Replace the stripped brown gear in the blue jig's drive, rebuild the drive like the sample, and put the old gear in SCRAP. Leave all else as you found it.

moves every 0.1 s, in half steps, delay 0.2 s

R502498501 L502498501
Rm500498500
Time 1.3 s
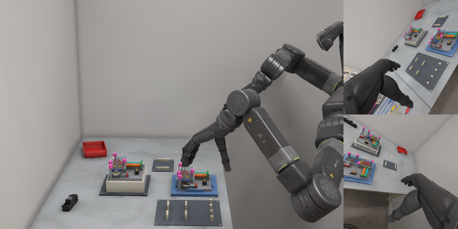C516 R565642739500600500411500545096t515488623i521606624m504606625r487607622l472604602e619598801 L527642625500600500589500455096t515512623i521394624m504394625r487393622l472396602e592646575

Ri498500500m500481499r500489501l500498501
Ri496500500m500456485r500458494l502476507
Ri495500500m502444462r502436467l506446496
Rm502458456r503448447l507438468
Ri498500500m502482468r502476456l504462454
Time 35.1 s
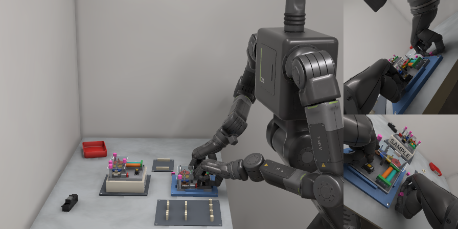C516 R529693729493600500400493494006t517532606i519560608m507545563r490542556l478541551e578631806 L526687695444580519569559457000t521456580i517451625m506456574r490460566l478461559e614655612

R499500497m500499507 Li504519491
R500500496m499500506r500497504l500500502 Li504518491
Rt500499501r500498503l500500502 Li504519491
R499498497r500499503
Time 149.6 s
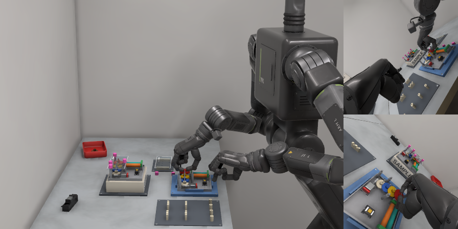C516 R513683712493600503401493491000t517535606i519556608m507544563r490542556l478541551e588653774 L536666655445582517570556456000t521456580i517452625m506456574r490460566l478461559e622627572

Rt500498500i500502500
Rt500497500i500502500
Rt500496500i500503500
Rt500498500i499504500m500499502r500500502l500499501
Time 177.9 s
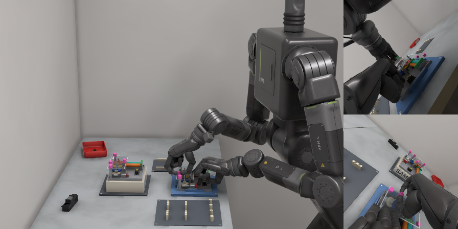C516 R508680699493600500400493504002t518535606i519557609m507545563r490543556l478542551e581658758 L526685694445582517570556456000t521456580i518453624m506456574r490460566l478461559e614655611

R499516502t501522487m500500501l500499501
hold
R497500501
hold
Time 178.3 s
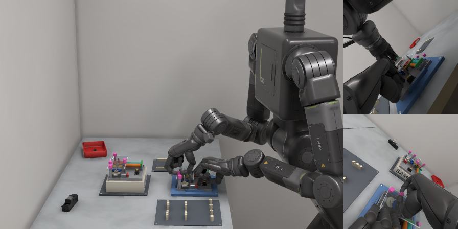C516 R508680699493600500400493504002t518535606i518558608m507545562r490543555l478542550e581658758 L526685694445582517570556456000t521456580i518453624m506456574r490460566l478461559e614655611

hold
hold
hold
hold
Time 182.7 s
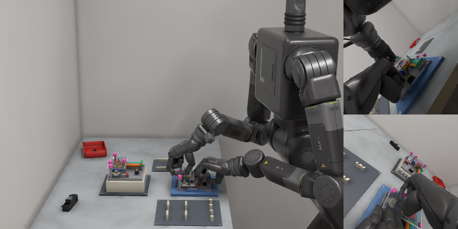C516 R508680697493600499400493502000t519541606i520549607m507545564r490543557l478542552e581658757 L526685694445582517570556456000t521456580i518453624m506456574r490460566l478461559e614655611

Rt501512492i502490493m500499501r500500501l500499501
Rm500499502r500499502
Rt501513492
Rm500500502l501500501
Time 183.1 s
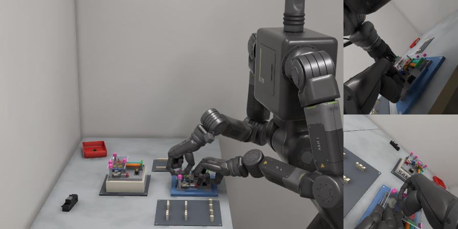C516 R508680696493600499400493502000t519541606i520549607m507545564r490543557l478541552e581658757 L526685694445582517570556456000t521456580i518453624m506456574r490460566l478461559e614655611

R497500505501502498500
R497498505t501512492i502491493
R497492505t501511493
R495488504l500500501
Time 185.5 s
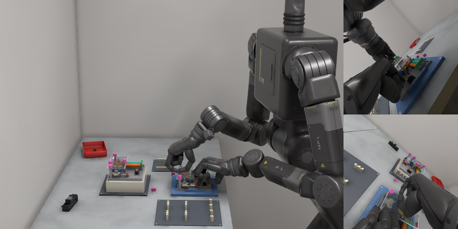C516 R508678697493600499400493503000t517540605i520553607m507544565r490542558l478540553e581658756 L526685695445582517570556456000t521456580i518453624m506456574r490460566l478461559e614655611

R505498498501482498500t502512492i503490493r500501497
R507498499502472496500t501508495i501493496
R510500498502466496500t500503498i501498499m500500497r499501498l500501498
R512500499501464494500t500498500i500502501r499501498
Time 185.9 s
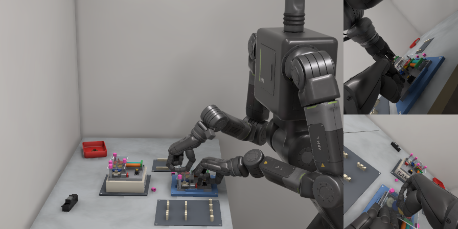C516 R509678697494600499400494497000t518541605i519551606m507544564r490543557l478541552e580658758 L526685694445582517570556456000t521456580i518453624m506456574r490460566l478461559e614655611

R513500498501464494500m500501500r500500499
R510500498500462496500t500498500i499502501m500500503r500499502l501499502
R510502498500464496500t501505497i501496497m500500505r500498504l501499503
R507502499500470496500t502514491i503487491r500499503l501499503
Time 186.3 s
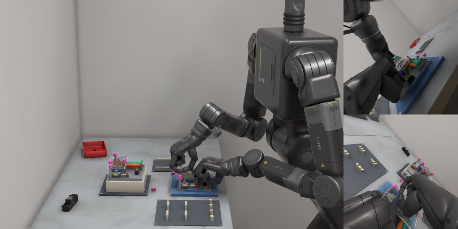C516 R512678697498600499404497473000t518540605i520553607m507544562r490543555l478542550e577656766 L526685695445582517570556456000t521456580i518453624m506456574r490460566l478461559e614655611

R504502497500480496500t504520486i504482486m500500501r500500501l500500501
R501500498501488498500t503516489i503485489m500500497r500501497l500501498
Rt502511493i503490494
Rt501507496i502494497
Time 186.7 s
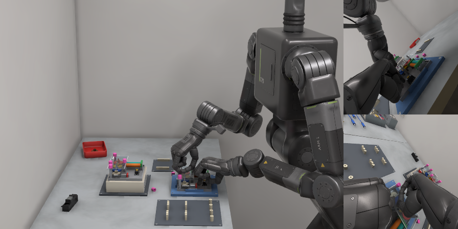C516 R513678697500600500411500454000t517542603i520551605m507544566r490542559l478541553e574654772 L526685695445582517570556456000t521456580i518453624m506456574r490460566l478461559e614655611

Rt501502499i502499500m500500497r500501498l500501498
Rt500497501i500503502r500501498
R497504501m500501500r500501500l501500500
R497506501m499500503r500499503l501499502
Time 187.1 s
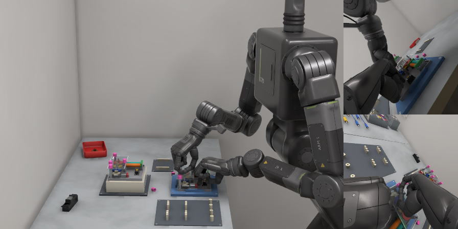C516 R514678696500600500412500452000t518541604i524551606m507544563r490543556l478542551e573653773 L526685695445582517570556456000t521456580i518453624m506456574r490460566l478461559e614655611

R498508499t501505497i500495497m499500505r500498504l501498504
R500510500t502515491i502487490
R500512500t504520486i504482485m500500501r500500501l500500501
R498510499t503516489i503486489m500500497r500501498l500501498
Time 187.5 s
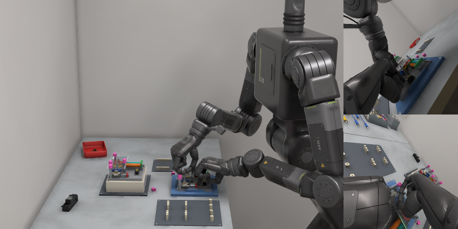C516 R513679697500600500412500452000t518539604i521553607m506544564r490542558l478541552e574653773 L526685695445582517570556456000t521456580i518453624m506456574r490460566l478461559e614655611

R498510499t502512493i503489493
R498514499t502507496i502493496r500501497l500501498
R499516502t501502499i501498499m500501497l500501498
R499520502t500498502i500502502r500501498
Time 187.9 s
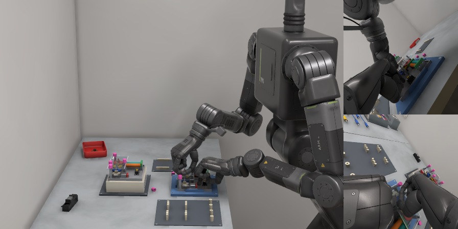C516 R513680696500600499412499452000t517541603i519551605m506544563r490542557l478542552e574653773 L526685695445582517570556456000t521456580i518453624m506456574r490460566l478461559e614655611

Rt500498502m500501500r499500500l501500500
R498500499500500500500m500499504r500499502l501499502
R499500502501500498500m500499505r500499504l501498503
Ri500502502m500499505l501498503
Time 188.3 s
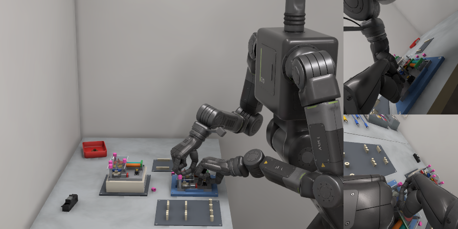C516 R513680696499600499412499452000t517541602i520551604m506545561r490543555l478542550e574653773 L526685695445582517570556456000t521456580i518453624m506456574r490460566l478461559e614655611

Rr500499503
Rl500500502
Ri500501501m500500501l500500501
Rt501503499i501498500m500500501l500500501
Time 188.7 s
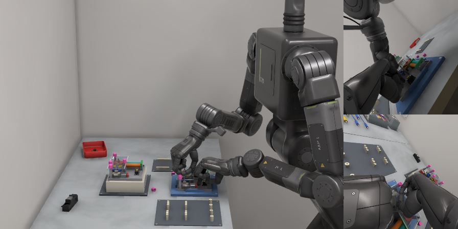C516 R513680696500600499412499452000t517539605i520552606m506544567r490542559l479540554e574653773 L526685695445582517570556456000t521456580i518453624m506456574r490460566l478461559e614655611

Rt502512493i502491494
R500500500t504519487i504485488m500500499r500501499l500500499
R500494500503500499500t503517488i503487490m500500497r500501497l501501498
R500486500t502512492i503490494
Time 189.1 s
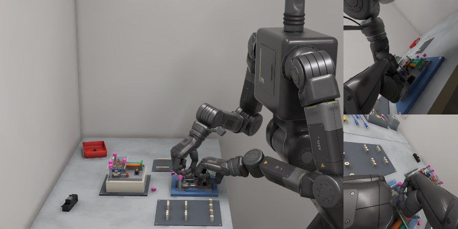C516 R513680697500600499412499452000t517540604i520551605m506544568r490541560l478540555e574653773 L526685695445582517570556456000t521456580i518453624m506456574r490460566l478461559e614655611

R498480499t502508495i502493496l500500498
R496476500t501505496i502497498r499500500l501500500 L498486499
R494472499t500495500i500507501m500501503r500500503l500500502 L498466499
R488466498t500487502i499516503m500500504r500499504l501499506 L498454499
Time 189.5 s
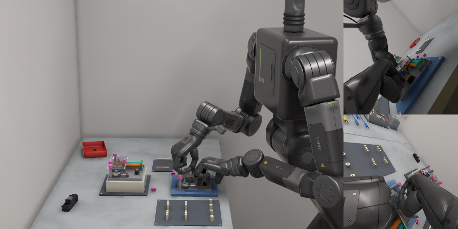C516 R514678697500600500412500452000t517541604i519551605m506544565r490542558l479541553e574653773 L526685695445582517570556456000t521456580i518453624m506456574r490460566l478461559e614655611

R480458496t500484503i498517503m500500506r500498507 L498452499
R468454497t500490502i498510502m500500506l500500503 L507448486
R459454496i499502500m500500505l500500502 L519442469
R448462495504498502500t500501500r500500502 L529448441e517472434
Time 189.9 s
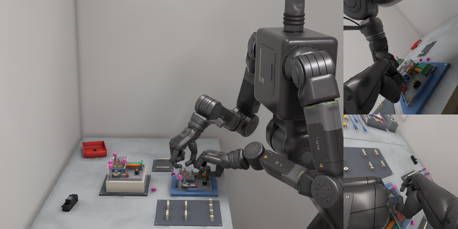C516 R512672697500600500412500452009t517530606i519565608m506544569r490541562l479540557e570654771 L526678695445582517570556456000t521456580i518453624m506456574r490460566l478461559e613655609

R440472493507496508500t500502500i500498500 L531456415e524456411
R439490491515490515500l500499501 L529472398e532440397
R439506491518488521500t500502500 L524484390e537424395
R446524492521486525500i499499500 L518494394e534416402
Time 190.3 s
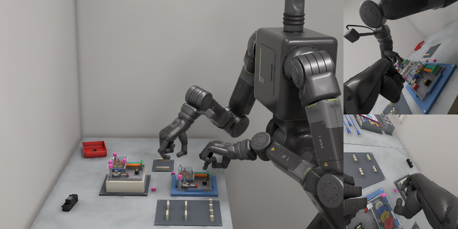C516 R502664696498600502413499451013t517527606i518567608m506544574r490540566l479540559e559652767 L531667684445582517570556456000t521456580i518453624m506456574r490460566l478461559e615650598

R452540493521484525500 L510498399e530414414
R463552494523484526500t500501500i500499500 L506500420e523428435
R471558496523484526500 L502502440e516448457
R481562497521484525500 L499502468
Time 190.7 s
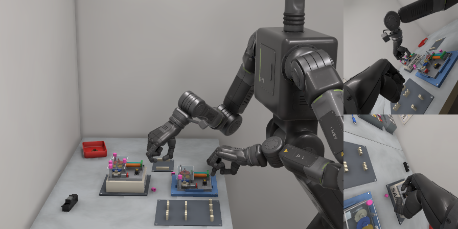C516 R491668694482597515419494442010t517529606i517565608m506544574r490540566l479539560e554650766 L535665663445582518570556456000t521456580i518453624m506456574r490460566l478461559e622634578

R489562499521484525500 L498500487
R494554499521484525500i500499499
R498548499521484525500
R500538500518486521500
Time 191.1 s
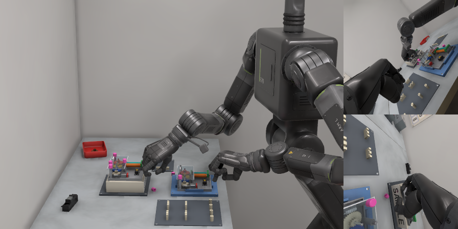C516 R486679694464589526427490433010t517530606i518565608m506544574r490540566l479539560e555651767 L536665655445582518570556456000t521456580i518453624m506456574r490460566l478461559e624627572

R502526501514490516500
R500516500510494512500
hold
hold
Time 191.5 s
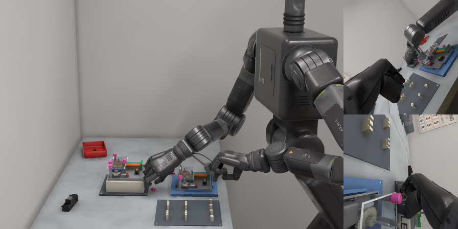C516 R485687694449579533435490425009t517530606i518564607m506544574r490540566l479539560e558652768 L536665655445582517570556456000t521456580i518453624m506456574r490460566l478461559e624627572

hold
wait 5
R499506502
R499510502
R499514502
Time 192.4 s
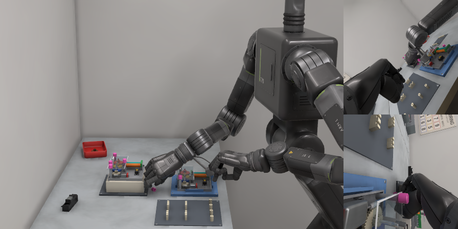C516 R485688694446577534436489424009t517530606i518564607m506544574r490540566l479539560e558652768 L536665655445582517570556456000t521456580i518453624m506456574r490460566l478461559e624627572

R497512501
R497512501
R497512501
R497510501
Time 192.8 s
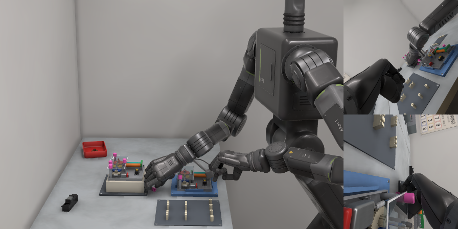C516 R485690694446577534436490424009t517530606i518564607m506544574r490540566l479539560e559652767 L536665655445582517570556456000t521456580i518453624m506456574r490460566l478461559e624627572

R497506501
R499504502
Rt501501500
hold
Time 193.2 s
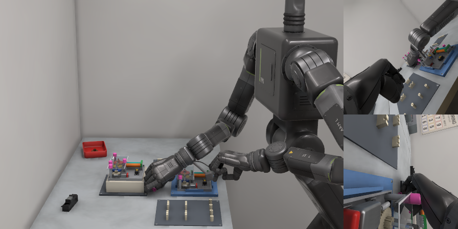C516 R485692694446577534436489424009t517530606i518564607m506544574r490540566l479539560e559652767 L536665655445582517570556456000t521456580i518453624m506456574r490460566l478461559e624627572

hold
Rt501504501i500496501
hold
Ri500495500
Rt501502500i500494499
Rt501502500
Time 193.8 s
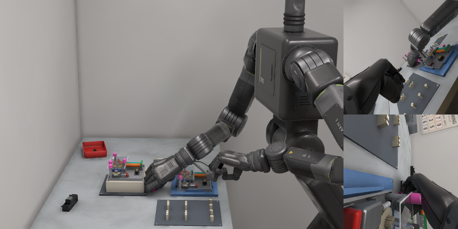C516 R485692694446577534436489424004t516533606i518561608m506544574r490540566l479539560e559652767 L536665655445582517570556456000t521456580i518453624m506456574r490460566l478461559e624627572

Rt501498500i500499500
Rt502502498i501497498m500500499r500500498l500500499
Rt502506496i501493495m500500497r500500497l501500497
Rt502510495i502491494
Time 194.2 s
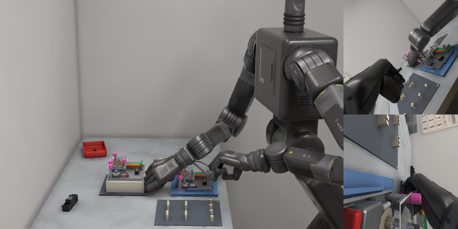C516 R485692694446577534436489424003t516533606i518558608m506544574r490540566l479539560e559652767 L536665655445582517570556456000t521456580i518453624m506456574r490460566l478461559e624627572

Rt502509496m500500497r500500497l501501497
Rt502510495i502490495m500500497r500500497l501501497
Rm500500497
Rm500500497r500500497l500500498
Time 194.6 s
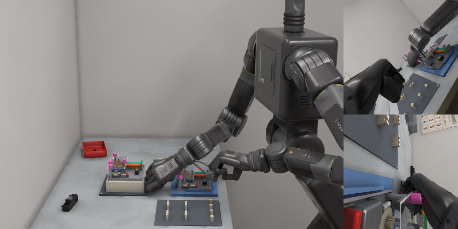C516 R485692694446577534436489424002t517534606i519558607m506544570r490540563l479539556e559652767 L536665655445582517570556456000t521456580i518453624m506456574r490460566l478461559e624627572

Rm500500497l500500498
hold
Rt502510495m500500497r500501497l500501498
R497498501
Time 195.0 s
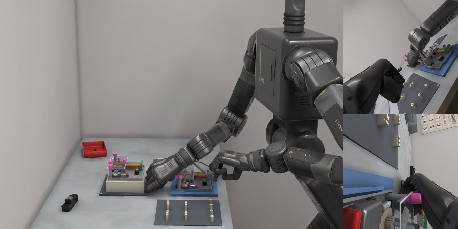C516 R485692694446577534436489424001t517534606i519558608m506544566r490540559l479540553e559652767 L536665655445582517570556456000t521456580i518453624m506456574r490460566l478461559e624627572

R497494501
R497486501t502508496i502491496m500501498r500501499l500501499
R497474501t501505498i501495498l500501499
R497460501t500504498i500496498r499501499e485492508
R497450501r499501499
